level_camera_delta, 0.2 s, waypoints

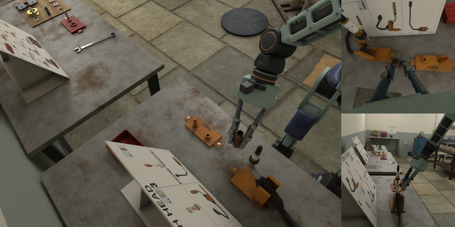R 147 623 332, -31 80 -51, -85 1 53, 24. Camera 699, -7 82 57, 100 8 0

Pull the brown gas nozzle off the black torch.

R501526499500500500476
